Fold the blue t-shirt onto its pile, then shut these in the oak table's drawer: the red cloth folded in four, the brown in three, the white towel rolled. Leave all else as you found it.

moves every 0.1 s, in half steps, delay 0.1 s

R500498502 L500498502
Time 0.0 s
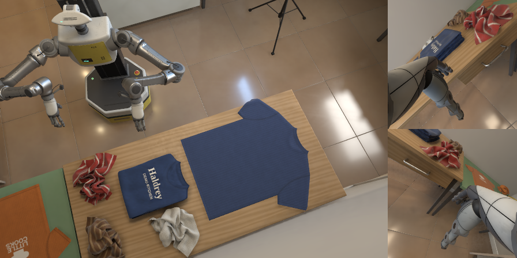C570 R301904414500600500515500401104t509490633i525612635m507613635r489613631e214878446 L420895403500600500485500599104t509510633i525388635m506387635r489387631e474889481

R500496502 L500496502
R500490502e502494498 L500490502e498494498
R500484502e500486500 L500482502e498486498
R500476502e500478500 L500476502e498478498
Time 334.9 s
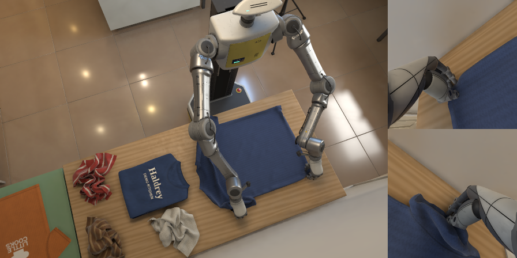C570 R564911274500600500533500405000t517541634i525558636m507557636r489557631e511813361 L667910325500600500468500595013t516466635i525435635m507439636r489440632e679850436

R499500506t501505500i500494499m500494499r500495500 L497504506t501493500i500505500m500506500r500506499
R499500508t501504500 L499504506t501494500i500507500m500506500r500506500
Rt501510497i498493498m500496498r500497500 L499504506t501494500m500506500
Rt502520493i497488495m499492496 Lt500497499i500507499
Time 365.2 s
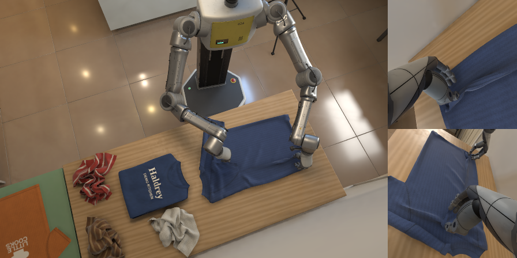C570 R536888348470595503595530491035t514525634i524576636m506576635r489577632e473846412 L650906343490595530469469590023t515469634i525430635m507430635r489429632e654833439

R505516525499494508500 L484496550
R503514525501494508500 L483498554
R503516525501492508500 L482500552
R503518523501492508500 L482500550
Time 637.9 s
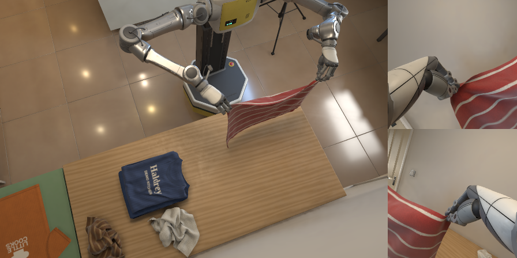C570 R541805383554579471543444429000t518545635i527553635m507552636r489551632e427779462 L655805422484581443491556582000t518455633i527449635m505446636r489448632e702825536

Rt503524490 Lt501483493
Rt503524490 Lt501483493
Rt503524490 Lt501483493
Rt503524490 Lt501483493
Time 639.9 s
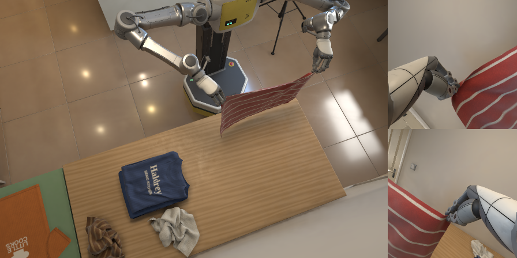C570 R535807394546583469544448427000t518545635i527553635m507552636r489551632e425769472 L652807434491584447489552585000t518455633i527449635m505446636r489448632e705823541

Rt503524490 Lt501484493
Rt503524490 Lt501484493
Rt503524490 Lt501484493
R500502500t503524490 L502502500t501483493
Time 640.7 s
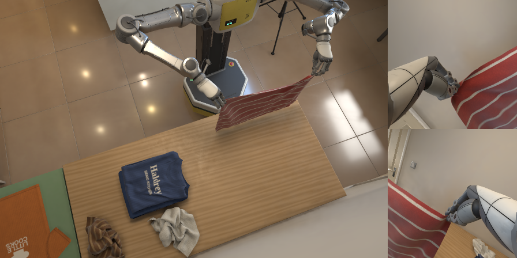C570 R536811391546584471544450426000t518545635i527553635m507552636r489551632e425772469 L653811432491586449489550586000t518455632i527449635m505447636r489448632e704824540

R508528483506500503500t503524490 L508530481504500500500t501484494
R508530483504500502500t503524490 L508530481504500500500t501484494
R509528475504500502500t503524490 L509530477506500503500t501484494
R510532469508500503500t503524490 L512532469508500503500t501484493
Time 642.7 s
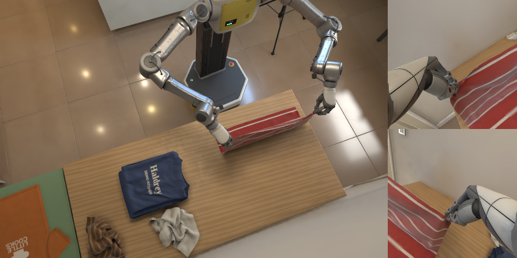C570 R548850355537593498548479415000t518545635i527553635m507552636r489551632e449796436 L666850395481595476485521597000t518455633i527449635m505446636r489448632e693830517

R514530465506500503500t503524490 L512532467506500501500t501484493
R512532465507502505500t503524490 L514532465506498501500t501484493
R512532465507502505500t503524490 L512532465508498503500t501484493
R512532465508502503500t503524490 L512534467508500503500t501484493
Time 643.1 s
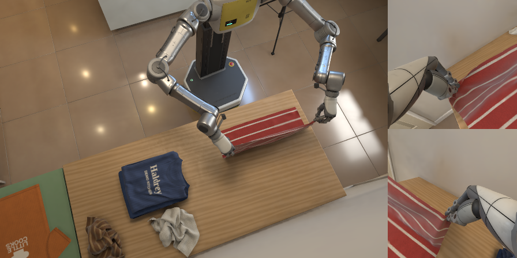C570 R551858347535594504549486414000t518545635i527553635m507552636r489551632e458798430 L669858387479596482485515598000t518454633i527449635m505446636r489448632e688830509

R514530465506500503500t503524490 L514532465508500501500t501484493
R512532465505500505500t503524490 L514532465508500501500t501484493
R512532465507502505500t503524490 L512532465508498503500t501484493
R512528469508502503500t503524490 L512528469506498503500t501484494
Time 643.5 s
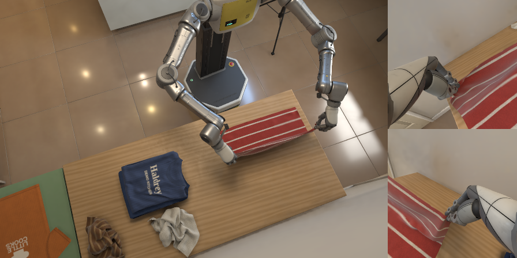C570 R554866338533594510549492413000t518545635i527553635m507552636r489551632e469802425 L671866379477597489485507599000t518454632i527449635m505447636r489448632e681828500

R508514485t503524490 L508516485t501484494
R502502498t503524490 Lt501484493
Rt503524490 Lt501484493
Rt503524490 Lt501484493
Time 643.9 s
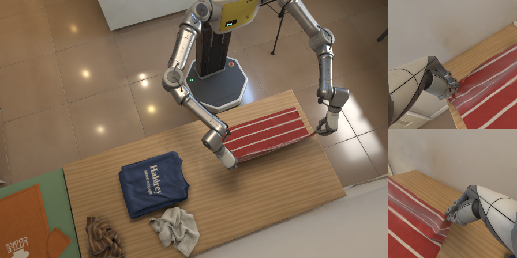C570 R555869335532594512549495413000t518545635i527553635m507552636r489551632e476805422 L673869376476597491484505599000t518454633i527449635m505447636r489448632e677826495

Rt503524490 Lt501484493
Rt503524490 Lt501484493
Rt503524490 Lt501484493
R502498502t503524490 L500498502t501484493
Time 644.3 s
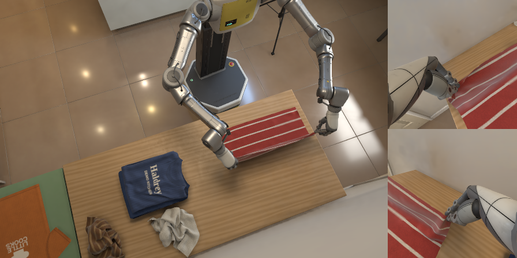C570 R555869335532594512548495413000t518545635i527553635m507552636r489551632e476805422 L673869376476597491484505599000t518454633i527449635m505446636r489448632e677827495

Rt503524490 Lt501484493
Rt503524490 Lt501484493
Rt503524490 Lt501484493
Rt503524490 Lt501484493
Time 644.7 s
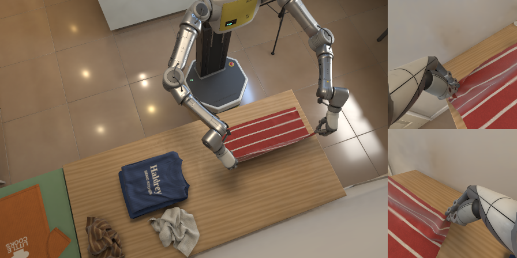C570 R555869335532594512548495413000t518545635i527553635m507552636r489551632e476805422 L673869375476597491484506599000t518454633i527449635m505446636r489448632e677826494

Rt503524490 Lt501484493
Rt503524490 Lt501484493
Rt503524490 Lt501484493
Rt503524490 Lt501484494
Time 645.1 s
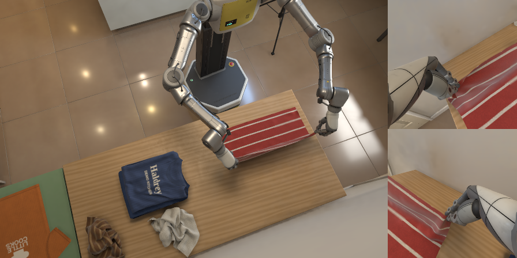C570 R555869335532594512548495413000t518545635i527553635m507552636r489551632e476805422 L673869375476597491484506599000t518454633i527449635m505446636r489448632e677826494

Rt503524490 Lt501484494
Rt503524490 Lt501484493
Rt503524490 Lt501484493
Rt503524490 Lt501484493
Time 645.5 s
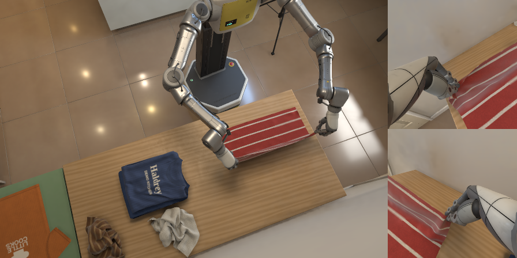C570 R555869335532594512548495413000t518545635i527553635m507552636r489551632e476805422 L673869375476597491484506599000t518454633i527449635m505446636r489448632e677826494

Rt503524490 Lt501484493
Rt503524490 Lt501484493
Rt503524490 Lt501484493
Rt503524490 Lt501484493
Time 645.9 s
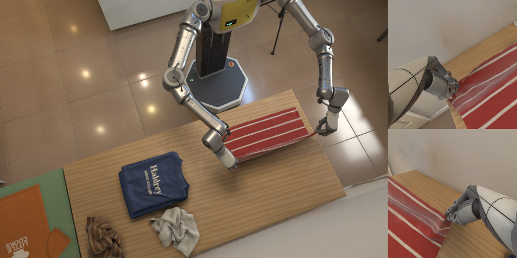C570 R555869335532594512548495413000t518545635i527553635m507552636r489551632e476805422 L673869375476597491484506599000t518454633i527449635m505446636r489448632e677826494

Rt503524490 Lt501484493
Rt503524490 Lt501484493
Rt503524490 Lt501484493
Rt503524490 Lt501484493
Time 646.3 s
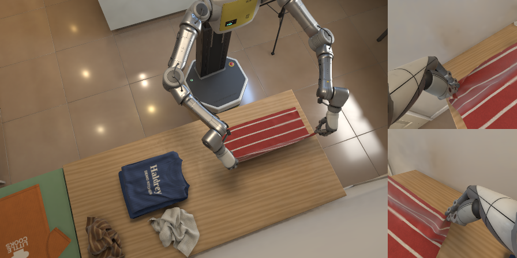C570 R555869335532594512548495413000t518545635i527553635m507552636r489551632e476805422 L673869375476597491484506599000t518454633i527449635m505446636r489448632e677826494

Rt503524490 Lt501484493
Rt503524490 Lt501484494
Rt503524490 Lt501484494
Rt503524490 Lt501484493
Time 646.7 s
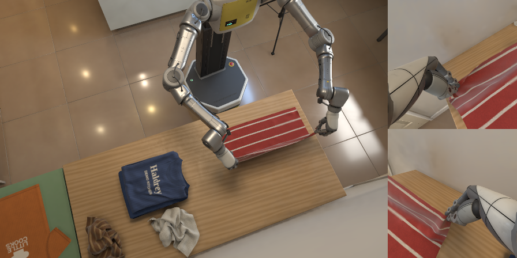C570 R555869335532594512548495413000t518545635i527553635m507552636r489551632e476805422 L673869375476597491484506599000t518454633i527449635m505446636r489448632e677826494

Rt503524490 Lt501484493
Rt503524490 Lt501484493
Rt503524490 Lt501484493
Rt503524490 Lt501484493
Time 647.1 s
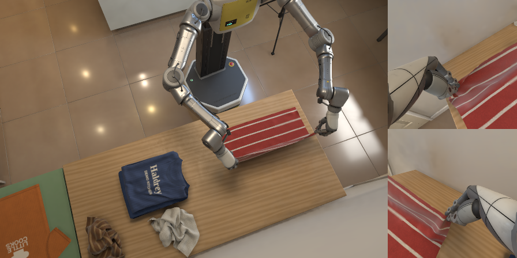C570 R555869335532594512548495413000t518545635i527553635m507552636r489551632e476805422 L673869375476597491484506599000t518454633i527449635m505446636r489448632e677826494

Rt503524490 Lt501484493
Rt503524490 Lt501484493
Rt503524490 Lt501484493
Rt503524490 Lt501484493
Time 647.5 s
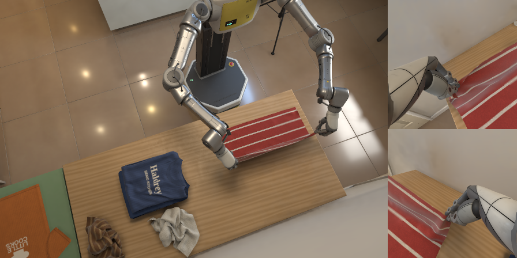C570 R555869335532594512548495413000t518545635i527553635m507552636r489551632e476805422 L673869375476597491484506599000t518454633i527449635m505446636r489448632e677826494

Rt503524490 Lt501484493
Rt503524490 Lt501484493
Rt503524490 Lt501484493
Rt503524490 Lt501484493
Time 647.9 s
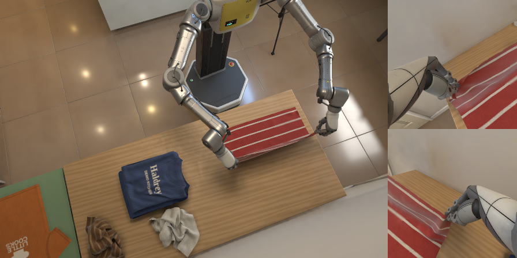C570 R555869335532594512548495413000t518545635i527553635m507552636r489551632e476805422 L673869375476597491484506599000t518454633i527449635m505446636r489448632e677826494

Rt503524490 Lt501484494
Rt503524490 Lt501484494
Rt503524490 Lt501485494
Rt503524490 Lt501484493
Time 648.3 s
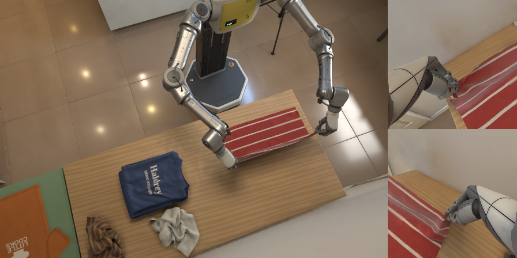C570 R555869335532594512548495413000t518545635i527553635m507552636r489551632e476805422 L673869375476597491484506599000t518453633i527449635m505446636r489448632e677826494

Rt503524490 Lt501484493
Rt503524490 Lt501485493
Rt503524490 Lt501485493
Rt503524490 Lt501484493
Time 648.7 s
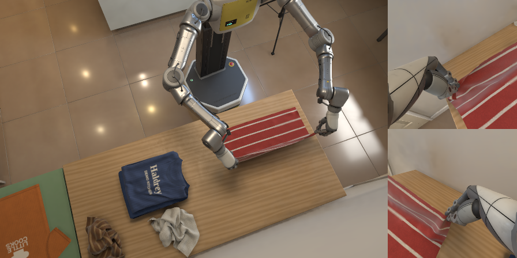C570 R555869335532594512548495413000t518545635i527553635m507552636r489551632e476805422 L673869375476597491484506599000t518453633i527449635m505446636r489448632e677826494

Rt503524490 Lt501484493
Rt503524490 Lt501484494
Rt503524490 Lt501484494
Rt503524490 Lt501484494
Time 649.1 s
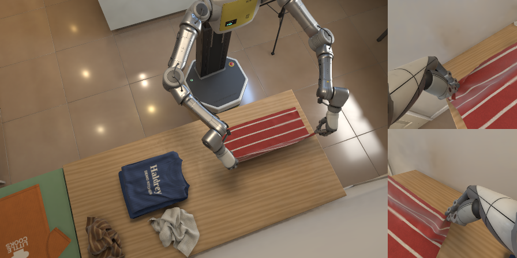C570 R555869335532594512548495413000t518545635i527553635m507552636r489551632e476805422 L673869375476597491484506599000t518453633i527449635m505446636r489448632e677826494

Rt503524490 Lt501484493
R499498508t503524490 L499498508t501484493
R495500524496500500500t503524490e488492503 L493502523498500498500t501484493
R489504541494500499500t503524490e464492514 L487506541494500497500t501484493
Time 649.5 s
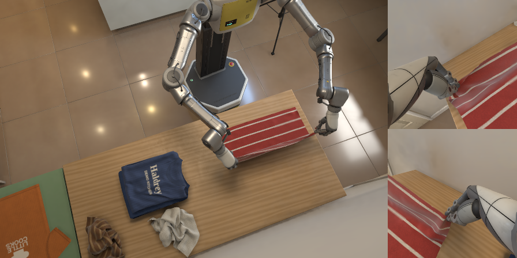C570 R555870335532594512549494413000t518545635i527553635m507552636r489551632e476805422 L672869376476597491484506599000t518453633i527448635m505446636r489448632e677827495

R486504551492500497500t503524490e458500515 L486506551492500499500t501485493
R484506552492500497500t503524490 L484506550492500499500t501484493
R486508551494500497500t503524490 L484508548494500499500t501484493e521524543
R486512547494500497500t503524490 L484510546494502499500t501485494e519520541
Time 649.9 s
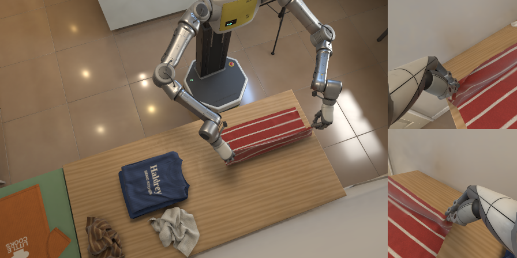C570 R551871345533594506548489413000t518545635i527553635m507552636r489551632e465804427 L669871386479597485484512598000t518453633i527448635m505446636r489448632e683834506

R489514545492500497500t503524490 L485514543492502497500t501484494
R489516545492500499500t503524490 L487516541493500495500t501484494
R489516543490500501500t503524490 L487516541495500495500t501484493
R489518541490500503500t503524490 L487518541495500495500t501484493
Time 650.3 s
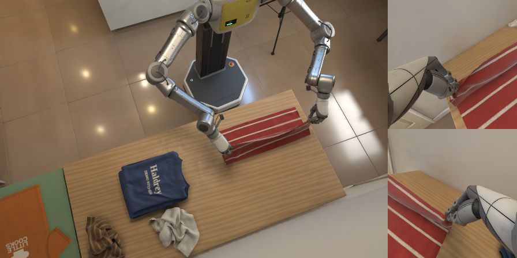C570 R549874354533594500548483414000t518545635i527553635m507552636r489551632e456808432 L666874395482596480485517597000t518453633i527448635m505446636r489448632e687840516

R489518541490500503500t503524490 L485518539493500495500t501484493
R489518541490500501500t503524490 L487518539493500495500t501484493
R487518541492500501500t503524490 L487518539495500495500t501484493
R487520539490502501500t503524490 L487518539493500493500t501485493
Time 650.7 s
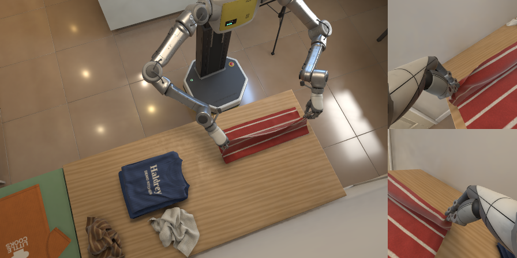C570 R546878362531595492548477415000t518545635i527553635m507552636r489551632e449817439 L663878403486596475485523596000t518453633i527448635m505446636r489448632e688847525

R490522535488502501500t503524490 L488522535493498493500t501484493
R492526531490502503500t503524490 L490528531493498493500t501484493
R492528529488502503500t503524490 L490530529491498493500t501484494
R494528530488500501500t503524490 L490528529491500493500t501484494
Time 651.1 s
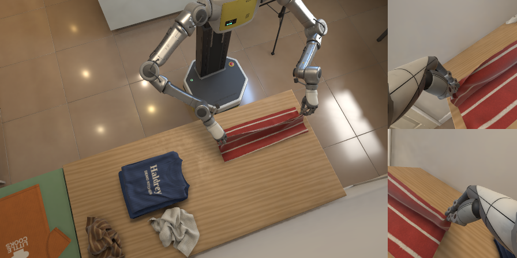C570 R544883369530594484547471417000t518545635i527553635m507552636r489551632e444826446 L661884410491595469486529594000t518453633i527448635m505446636r489448632e687854533

R492528529488500501500t503524490 L489528529491500493500t501484494
R492530529488502501500t503524490 L490528529491498493500t501484493
R492530529488502501500t503524490 L490528529491498493500t501484493
R492528529488502503500t503524490e498546534 L491528527491498493500t501484493
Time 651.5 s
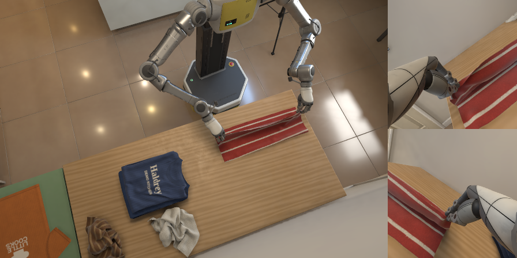C570 R542890375529592475546463419000t518545635i527553635m507552636r489551632e442837453 L659890415497593463487537592000t518453633i527448635m505445636r489448632e682863541

R493530525488502503500t503524490e502546532 L491530523491498493500t501484493
R496530520488502501500t503524490e506550533 L494532519491498493500t501484493m501508495
R496530518488502501500t503524490 L494532519493498495500t501484493
R496528520488502501500t503524490 L494530519493500495500t501484493
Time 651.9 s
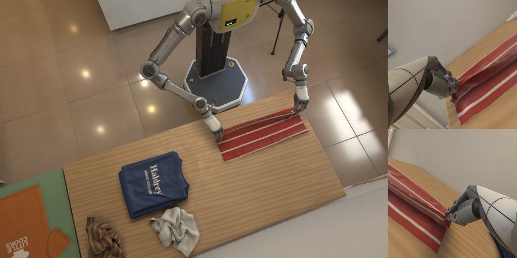C570 R540896379527590466545456422000t518545635i527553635m507552636r489551632e441847461 L657896420502590456488544589000t518453633i527448635m506445636r489448632e676871548

R496530520490504501500t503524490 L494528517491500493500t501485493e471526525
R496530520490504503500t503524490 L496528520491498493500t501485494e467528524
R498530520488502503500t503524490 L494530519491498495500t501485494
R496528518488502501500t503524490 L494530517493498495500t501485494
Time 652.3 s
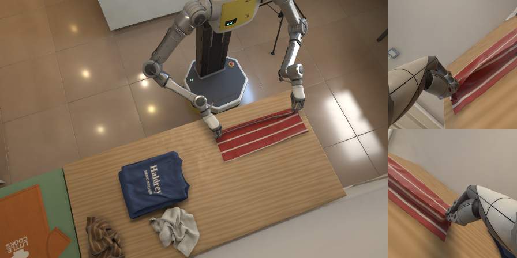C570 R539903383525587458544451425000t518545635i527553635m507552636r489551632e443857470 L656903423507587451489549586000t518453633i527448635m507445636r489448632e670877555

R497518512t503524490 L497516512t501485494
Rt503524490 Lt501485494
Rt503524490 Lt501485494
Rt503524490 L500500500t501485494
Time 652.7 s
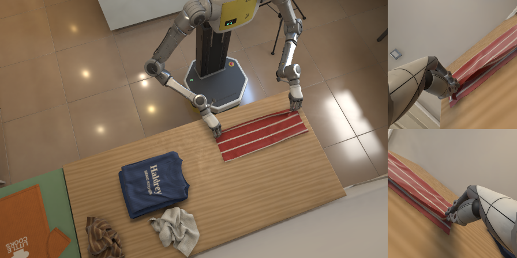C570 R539906384525585454544448427000t518545635i527553635m507552636r489551632e445864477 L655906425509586449489552585000t518453633i527448635m507445636r489448632e664881558

Rt503524490 L500500502498500500500t501485494
Rt503524490 Lt501485494
R500496502t503524490 Lt501485494
R500494502t503524490 Lt501485494
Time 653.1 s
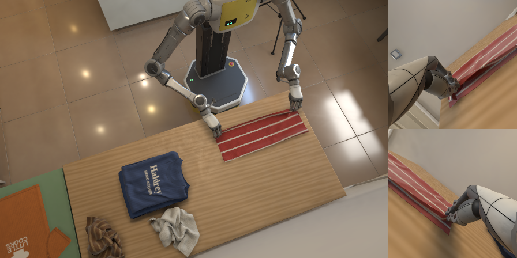C570 R539906384525585454544448427000t518545635i527553635m507552636r489551632e445864477 L655906425509585448489552585000t518453633i527448635m507445636r489448632e663881558

Rt503524490 Lt501485494
Rt503524490 Lt501485494
Rt503524490 Lt501485494
Rt503524490 Lt501485494
R502498504496500502500t502520492i495490496m499495497r500502500 L500498502498498498500t501487494i495510495m499507496r500499500
R501500506492502501500t500507496i497499499m499504498r500508500 L497498506495496493500t499498498i497500499m499498498r500492500
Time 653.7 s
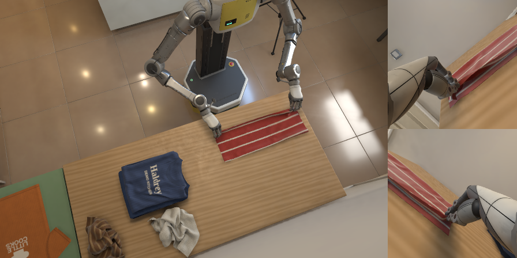C570 R539906384525585454544448427000t518545635i527553635m507552636r489551632e445864476 L655906425509585448489552585000t518453633i527448635m507445636r489448632e663881558

R499502510490504503500t498491499i499511500m500510499r500513501 L497500508493496491500t498511501i499488501m500488500r500487501
R497502512488504503500t498486499i499512500m500512500r500517501 L497502510491496491500t497516502i499485500m500488499r500484500
R499500510488504503500t498485500i500516500m500516501r500511500 L497502510491496491500t497517503i500486501m500487500
R501502510488504503500t499491500i499511499m500510500r500506499 L495502507493496491500t499508501i499491500m500494500r500493499
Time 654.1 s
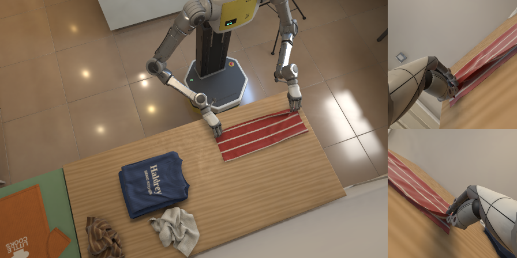C570 R538906385522582448543443430005t517539634i525560636m507561635r489564632e447869482 L655906426515582445490557582007t517461633i526439636m507436635r489437632e657885561

R501500506490504501500t500497501i499505500m500505500r500502499 L497502506495496493500m500498500
Rt500501500
R500498502i500499500 L500498502498500500500
Rt500501500
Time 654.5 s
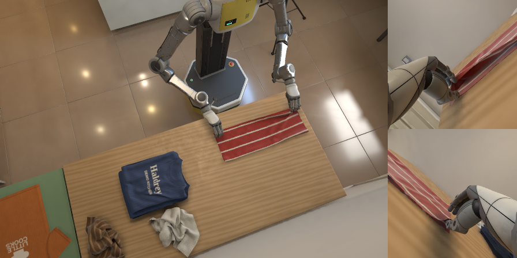C570 R538906386520579442542439432024t515531634i524571636m507570635r489570631e450873487 L655907427520579442491560579023t515469634i525430636m506430635r489430631e650888562

R497498508t500498500i500501500m500501500r500502500 L499498508t500502500i500498500m500499500r500498500
R494498519 L495500522m500498500
R490498529502500502500i500502500e483490508 L492500529502500500500i500498500
R490498531m500501500e481488508 L490498531
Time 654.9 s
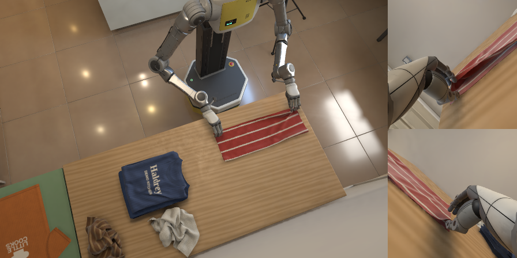C570 R537907388520579442542439432025t515530634i524571635m507571635r489572631e449873489 L654907428520579442491561579025t515470634i525429635m506429635r489428631e650888564

R492500529502500500500 L490498529502500500500
R492500529502500500500 L490502529m500501500
R490500529502500500500 L490500529502500502500
R490498531502500500500 L490500529504500502500i500501500e510494521
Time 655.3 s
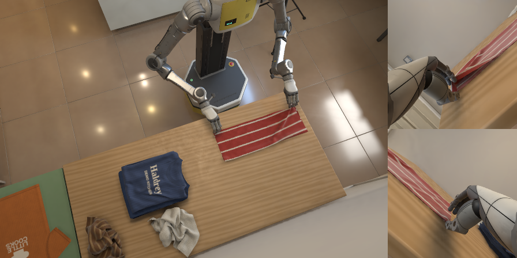C570 R535907394519580443542441431026t515529634i525572635m507572635r489572631e446872492 L652907435520580443491559580026t515470634i525428636m506428635r489428631e650888570

R491486525508500503500t500498500i500502500m500502500r500502500 L493488525508500503500t500502500i500498500m500498500r500498500e533486512
R496464518515500506500 L496466520515500506500e563472491
R496454514521500507500 L496452514521500507500e579460475
R496452514525500509500 L496450514525500507500
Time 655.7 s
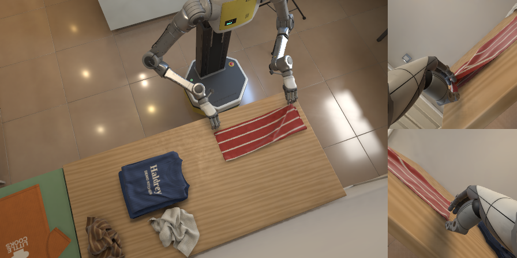C570 R533903399518584448543446428029t515528634i525573635m507573635r489574631e440866490 L650904440518584448489554584029t515472634i525427636m506427636r489426631e657885572

R501450506525496511500 L498450504525504507500
R509450491525492511500 L500450486525510507500
R517450480525488511500 L501450474527512507500
R519450474527486511500 L504450468527514507500
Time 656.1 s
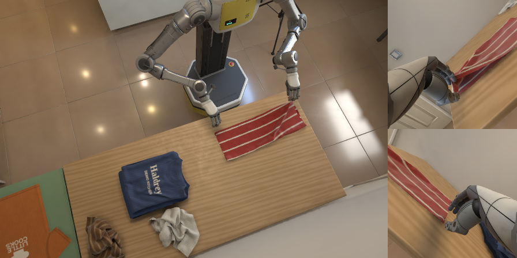C570 R534894400513593465549463421030t515527634i525574635m507574635r489574631e434849473 L649894441512593464490537592030t515472634i525426636m506426636r489426631e672875562

R517448474527486511500 L504450468527514507500
R517448476525486511500 L504448470527514507500
R517448476525486511500 L503448472527514507500
R517450476525486511500 L504450470527514507500
